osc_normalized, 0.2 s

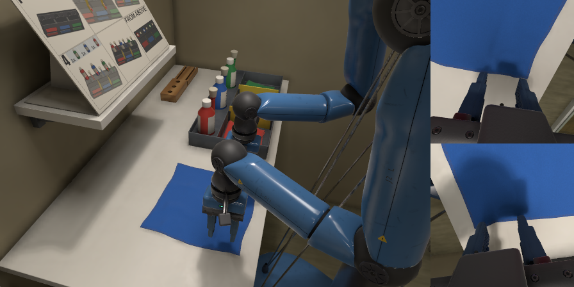R 293 -111 56, 0 1 -100, 100 0 0, 43. L 293 124 58, -1 11 -99, -100 0 0, 43. Base. Camera 211 593 704, 18 -77 -62, -97 -25 3

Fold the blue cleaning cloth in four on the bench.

[0.185, 0.001, 0.097, 0.000, 0.000, 0.000, 0.08, 0.183, 0.005, 0.094, -0.065, -0.002, 0.001, 0.08, 0.000, 0.000, 0.000]
